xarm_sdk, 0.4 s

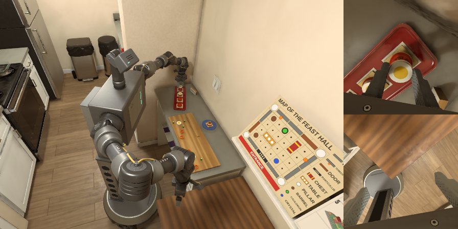R 458 -348 261, 0 0 -100, 0 -100 0, 110. L 283 827 60, 0 0 -100, 74 68 1, 39. Base. Camera 461 -805 1217, -11 72 -69, 98 19 4
right.set_servo_cartesian([457.6, -348.4, 261.0, -180.0, 0.0, 0.0])
right.set_gripper_position(850)
left.set_servo_cartesian([282.9, 826.8, 59.6, 179.7, 0.0, 132.6])
left.set_gripper_position(299)
base.move(0.0, 0.0, 0.0)

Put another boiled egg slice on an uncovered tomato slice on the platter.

right.set_servo_cartesian([457.6, -348.5, 261.1, -180.0, 0.0, 0.0])
left.set_servo_cartesian([282.7, 826.7, 34.8, 179.7, 0.0, 132.6])
left.set_gripper_position(296)
